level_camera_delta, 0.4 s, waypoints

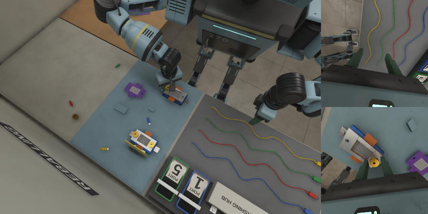R 33 762 447, 0 100 0, -93 0 -36, 35. L 374 660 260, 0 100 0, -53 0 -85, 64. Base. Camera 811, -1 91 41, 100 1 0

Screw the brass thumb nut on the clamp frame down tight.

R501500501500403501500 L500500500500499500500 B500500500
